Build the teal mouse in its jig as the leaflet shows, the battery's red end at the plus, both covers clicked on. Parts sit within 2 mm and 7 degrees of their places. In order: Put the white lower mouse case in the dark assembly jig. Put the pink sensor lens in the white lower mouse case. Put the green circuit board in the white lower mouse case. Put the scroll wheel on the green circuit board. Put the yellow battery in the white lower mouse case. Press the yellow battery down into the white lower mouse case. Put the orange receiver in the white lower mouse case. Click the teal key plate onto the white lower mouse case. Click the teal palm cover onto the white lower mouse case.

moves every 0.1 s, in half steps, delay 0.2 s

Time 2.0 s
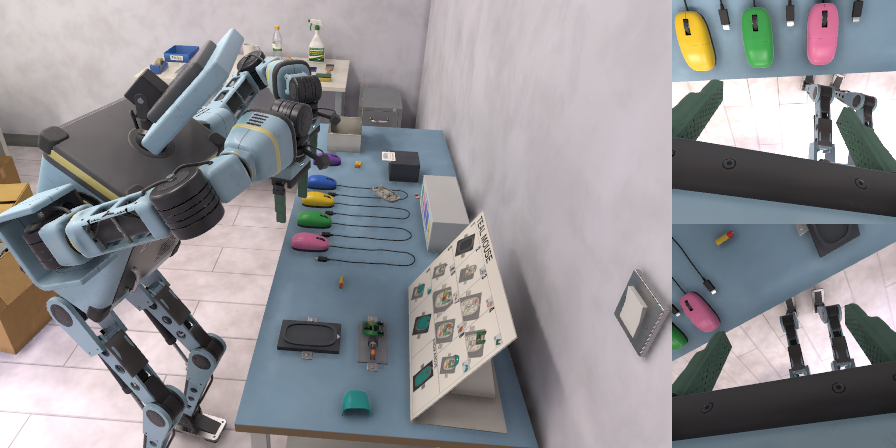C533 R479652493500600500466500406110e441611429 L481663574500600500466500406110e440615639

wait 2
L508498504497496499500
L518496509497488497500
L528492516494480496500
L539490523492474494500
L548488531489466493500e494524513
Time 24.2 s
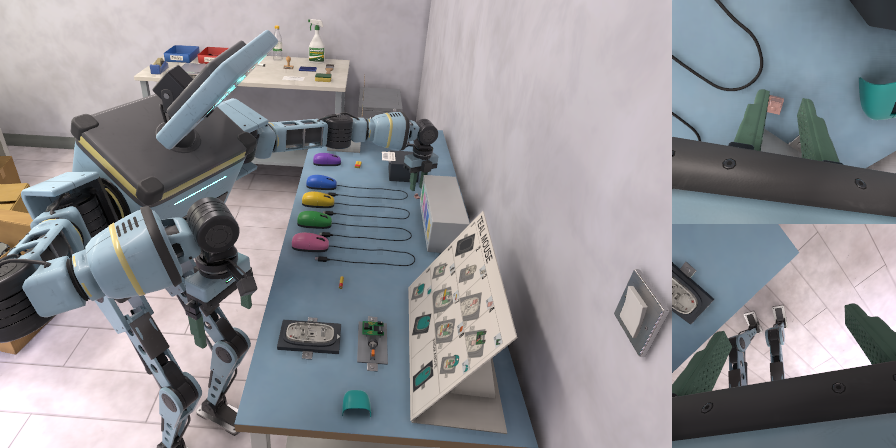C533 R453667414500600500447500415110e384629386 L580716637500600500591500541029e505655619

L500516494
L501510497500502500500
hold
L500500500
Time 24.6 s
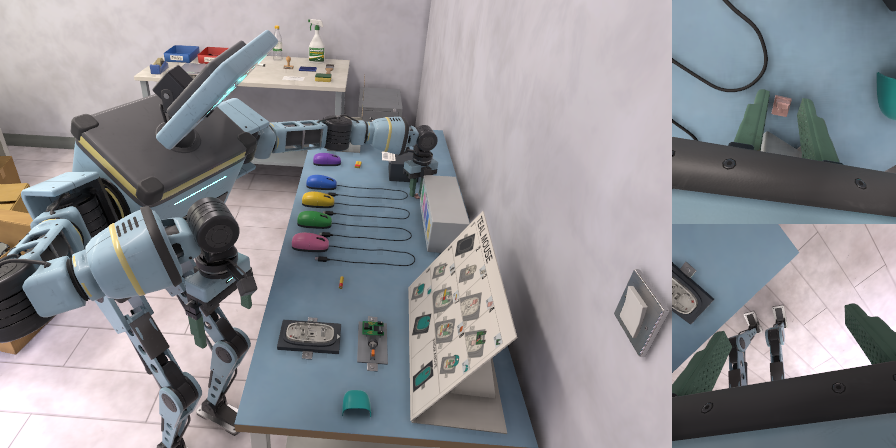C533 R453667414500600500447500415110e384629386 L580720634500600500592500539029e504657620

L498498501500500500481
hold
L500500500
hold
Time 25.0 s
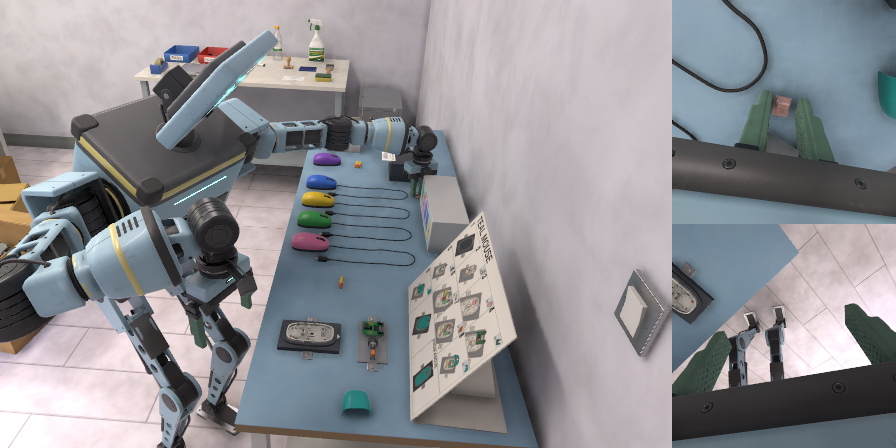C533 R453667414500600500447500415110e384629386 L580720634500600500592500538016e504657620

hold
L500490500
L494476502
L473458507
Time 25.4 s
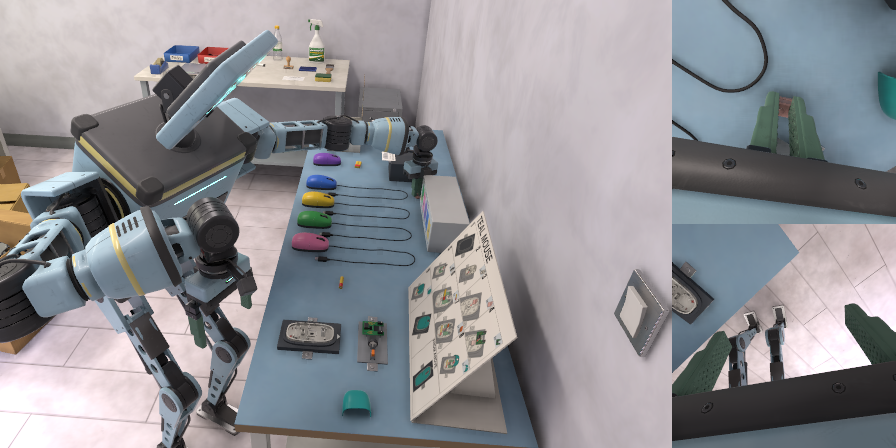C533 R453667414500600500447500415110e384629386 L580720634500600500592500538011e504657620

L451448510
L436448498500506500500
L431452474498512501500
L438468445498520501500
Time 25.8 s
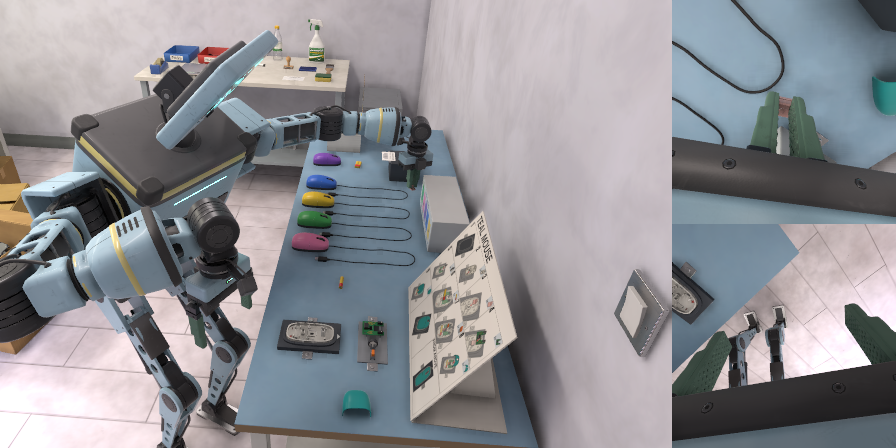C533 R453667414500600500447500415110e384629386 L573711636500600501593499538011e497653629

L450486418498528501500
L457498402498532501500
L461500399498532501500
L461500399500532500500
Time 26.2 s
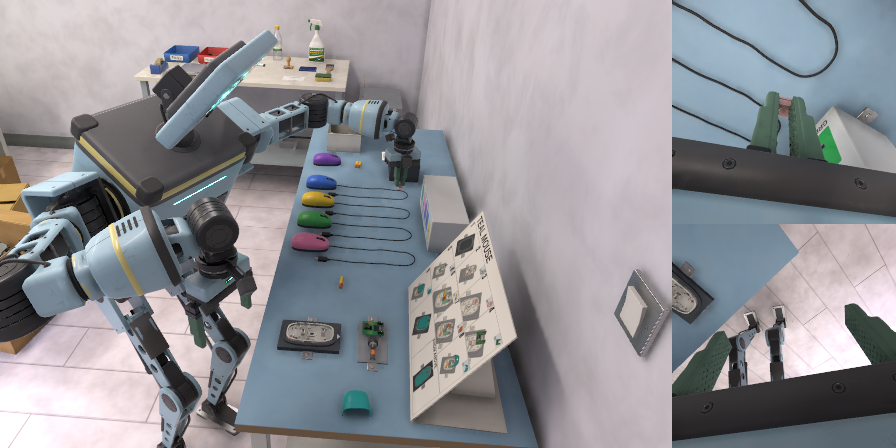C533 R453667414500600500447500415110e384629386 L561705625501600500597499525011e485646641

L461500399501534502500
L461502401499534503500
L461502401498532501500
L459500402498532501500
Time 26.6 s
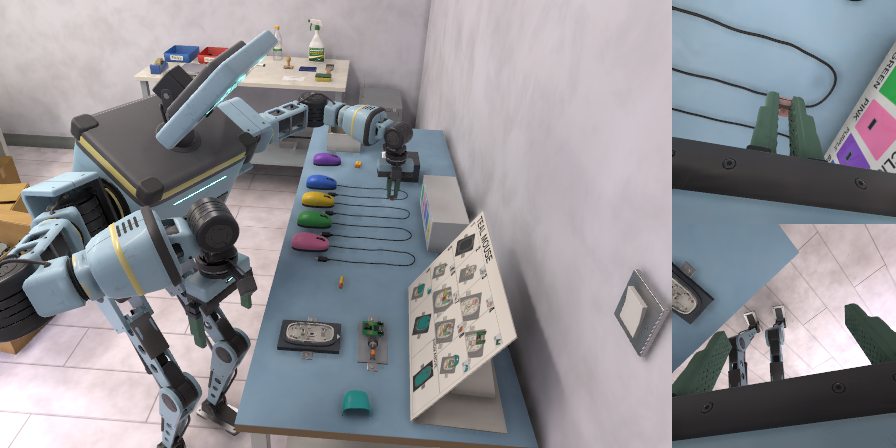C533 R453667414500600500447500415110e384629386 L552705603501600501600499501011e484646641

L461500399498532501500
L461500399500532500500
L461500401500532500500e536514469
L461500401498532501500e541512459
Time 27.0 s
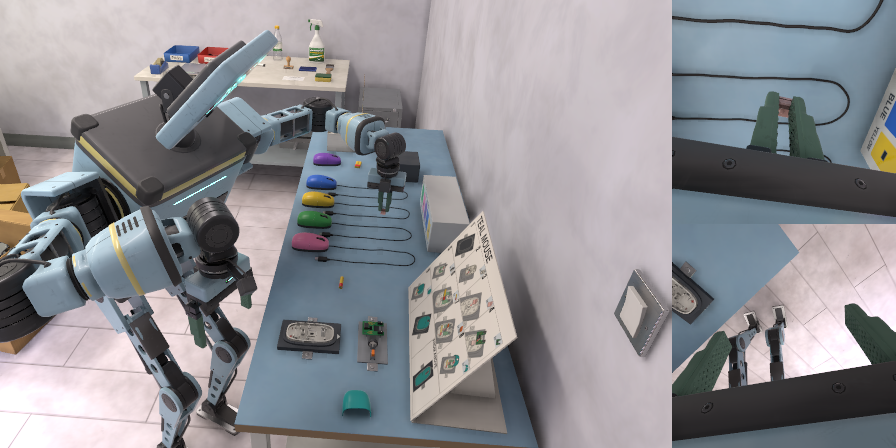C533 R453667414500600500447500415110e384629386 L542705579501600500596499473011e489648638

L461498401498532501500
L459500402501532502500
L459500402500532500500
L461500401498532501500
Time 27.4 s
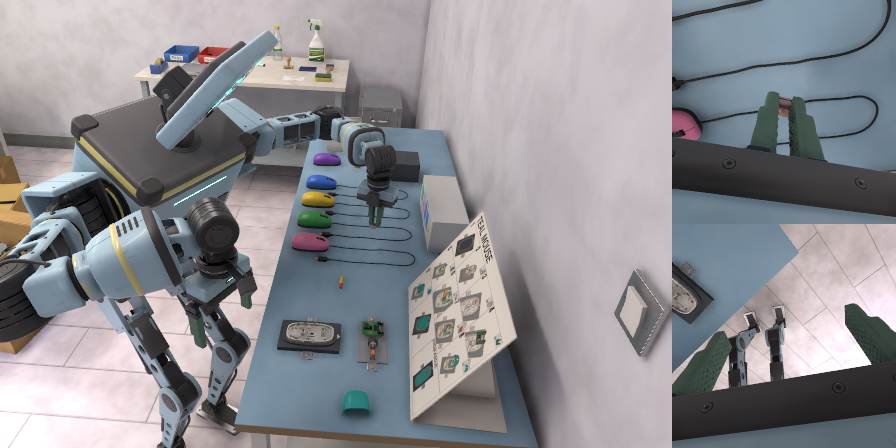C533 R453667414500600500447500415110e384629386 L534705558501600499587499451011e497652629

L461500399498532501500e545518426
L461500401500532500500e543514421
L459500402500532500500e540516415
L459500402498532501500e534516411
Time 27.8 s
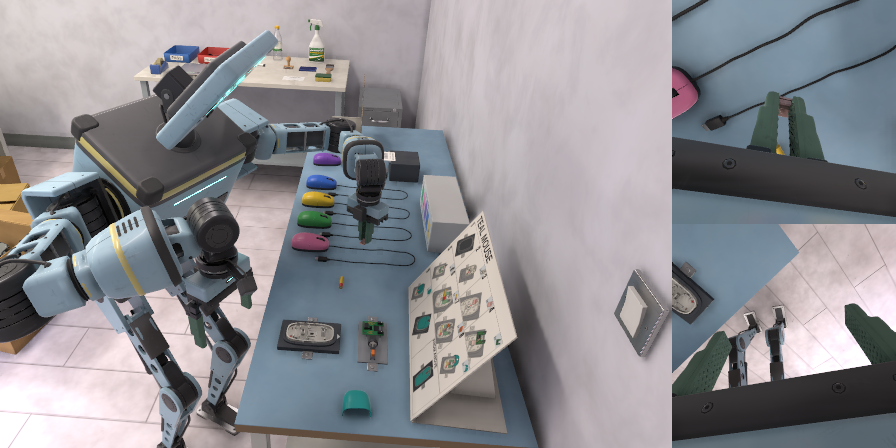C533 R453667414500600500447500415110e384629386 L525705537501600499573499432011e507657615

L459502402498532501500e530514404
L461500401498532501500e525510401
L459500402500532500500
L459500402500532500500
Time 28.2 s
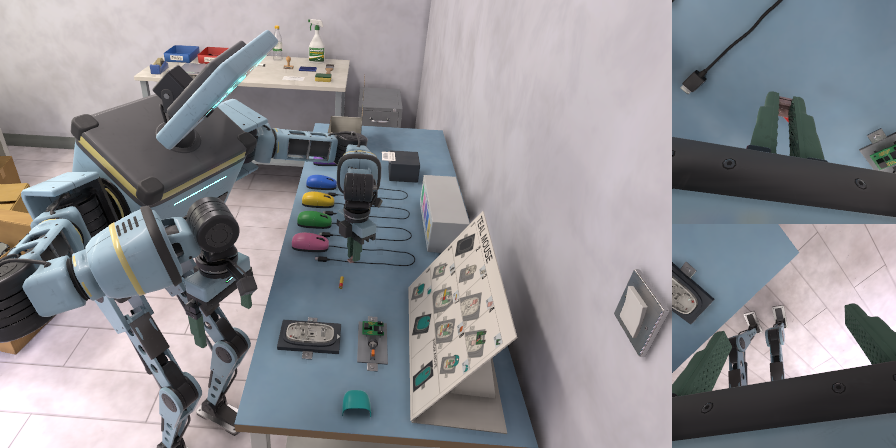C533 R453667414500600500447500415110e384629386 L516705516500600499555499416011e515660596

L459500402498532501500
L459498400498532501500
L459498400498532501500e494496397
L459500402500532500500e488492399
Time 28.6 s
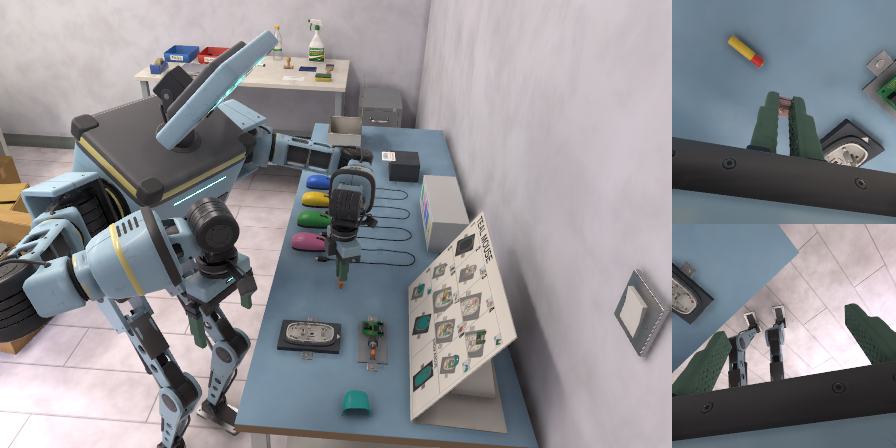C533 R453667414500600500447500415110e384629386 L507705495500600498533499406011e518662574

L460500404500532500500e480492401
L460500404497532499500
L463502407497532499500
L470518428500524500500
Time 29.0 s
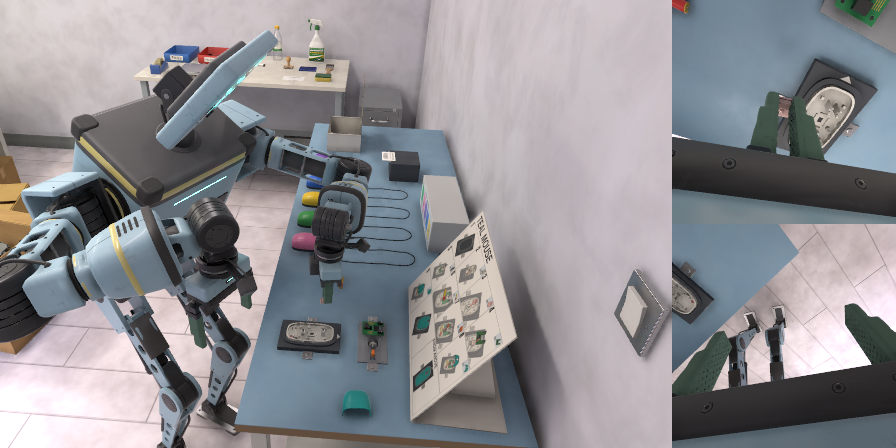C533 R453667414500600500447500415110e384629386 L498704474499600499509499400011e515661552

L481532454500514500500
L491538480498506501500
L498530494
L503516501
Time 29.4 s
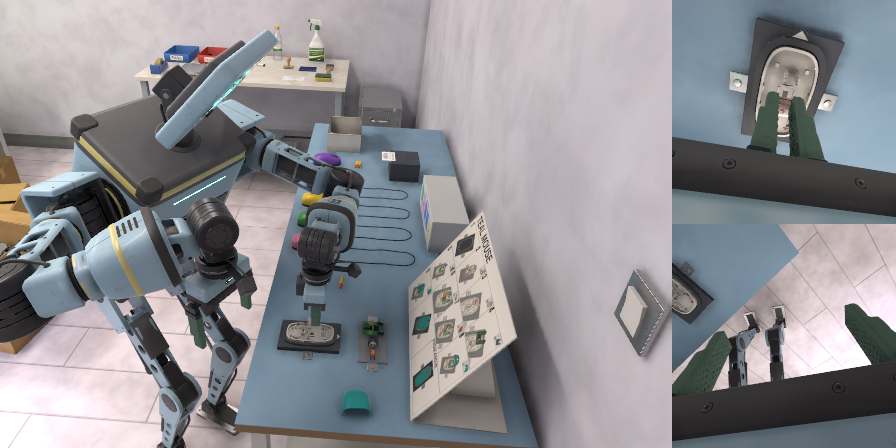C533 R453667414500600500447500415110e384629386 L493709460499600499494499400011e509662536

L500508500500500500500
L500502500
hold
hold
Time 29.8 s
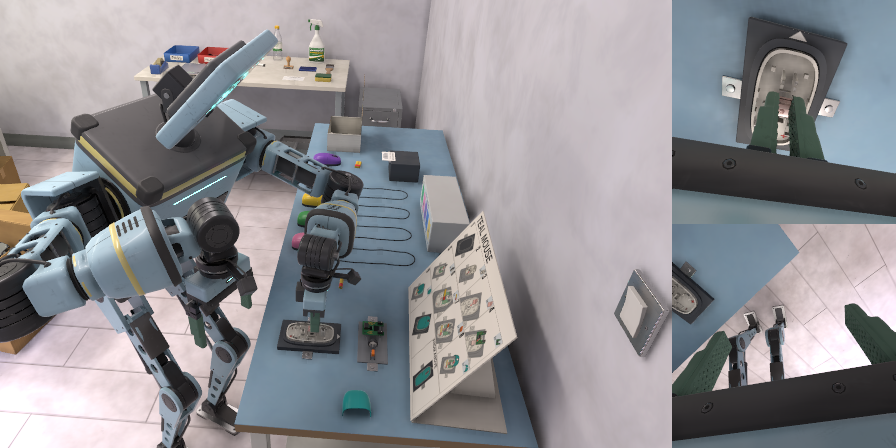C533 R453667414500600500447500415110e384629386 L493712460499600498493498400011e509664536

L500506500
L500512500502502499500
L498514501
L498512501
L500512500
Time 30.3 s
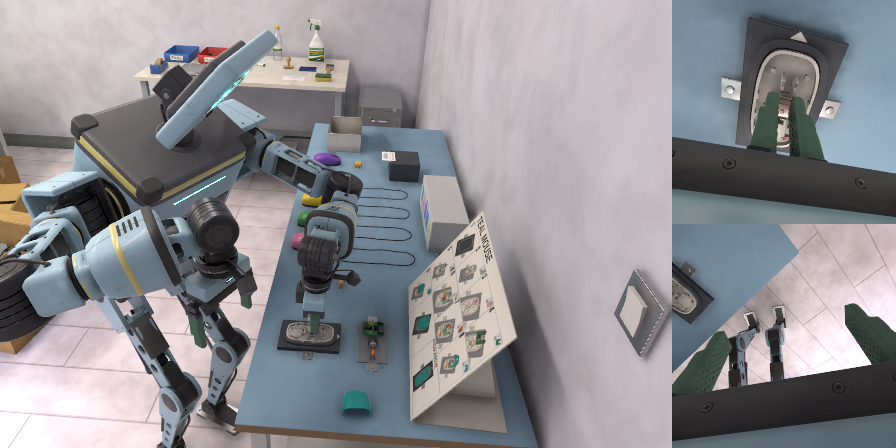C533 R453667414500600500447500415110e384629386 L493714460499600499493499400011e508665536

L500510500
hold
hold
L500504500500500500508
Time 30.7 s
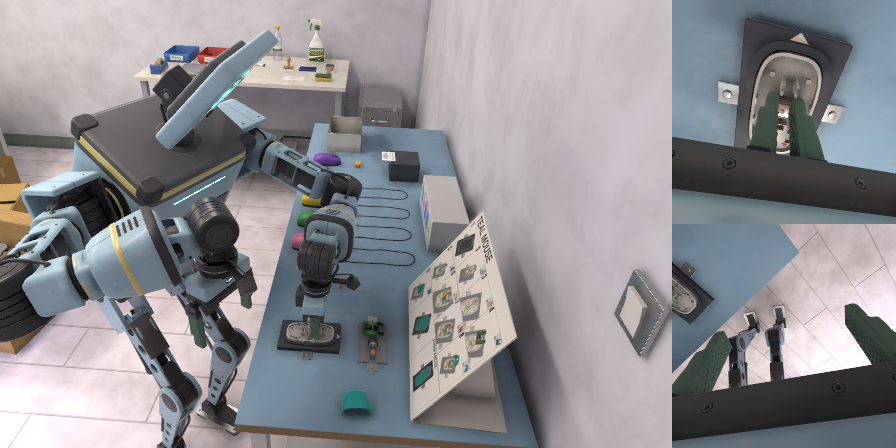C533 R453667414500600500447500415110e384629386 L493716460499600499493499400012e508666536

hold
hold
hold
L500492500
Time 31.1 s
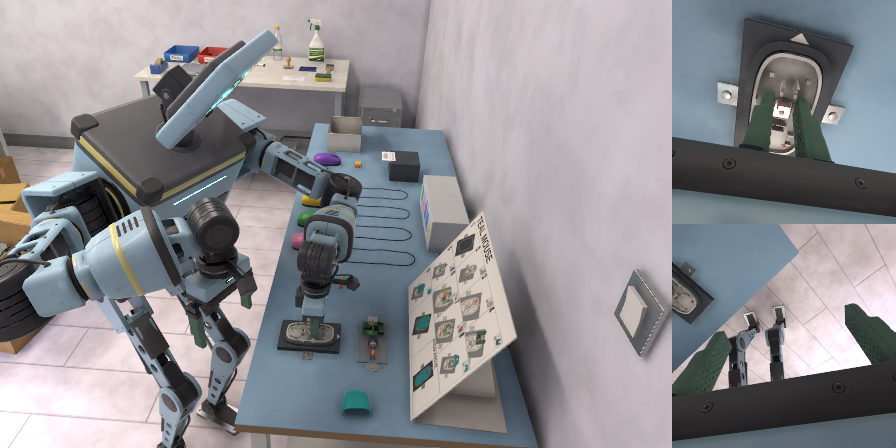C533 R453667414500600500447500415110e384629386 L493716460499600499493499400019e508666536

L500482500
L509466501e507476502
L525450505e512464504
L549452509500500500504
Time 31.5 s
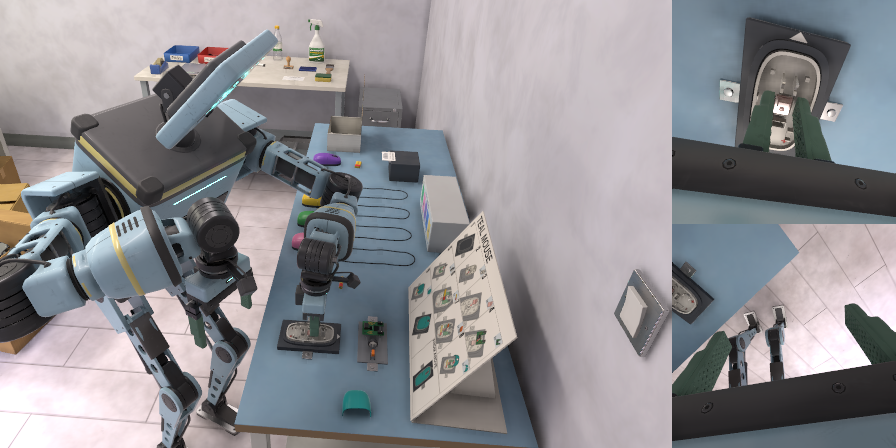C533 R453667414500600500447500415110e384629386 L493714460499600499493499400019e508665536

L576474515
L595492519502498499500
L602500521502498499503
L592506518500500500504
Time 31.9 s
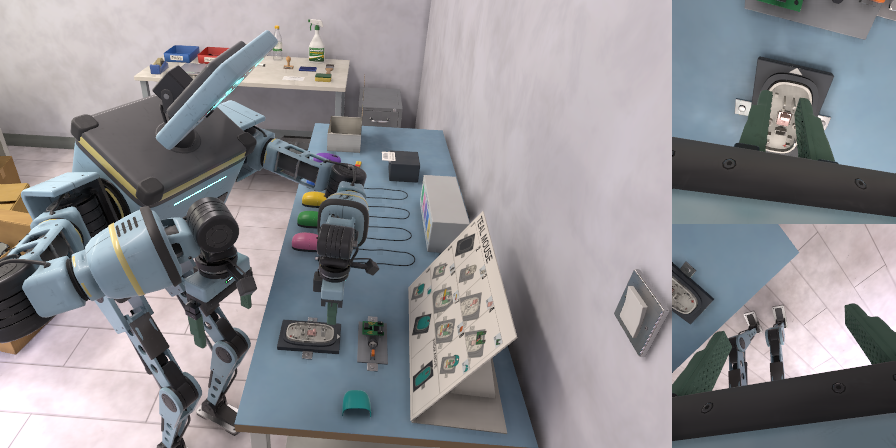C533 R453667414500600500447500415110e384629386 L505706462499600499493499400023e511659539

L579516516499500498500
L557524513
L527528506
L509522501
